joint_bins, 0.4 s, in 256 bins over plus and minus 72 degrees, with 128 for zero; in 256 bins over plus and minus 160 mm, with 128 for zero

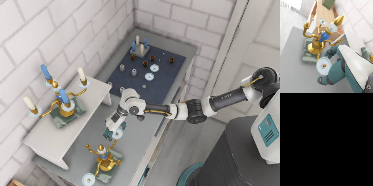R joints 42 6 70 27 -79 -33, 635 -214 154, 2 2 -100, 84 55 3, 72, tips 15 3 124, 24 90 125, 6 90 125, -10 40 64, -21 39 58. Torso joints 458. Base. Camera 574 339 1272, -6 -57 -82, -99 12 -1

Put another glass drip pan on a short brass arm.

129 131 136 127 119 135 191 128 128 128 128 128 128 128 128 128 128 128 129 128 128 129 128 128 128 128
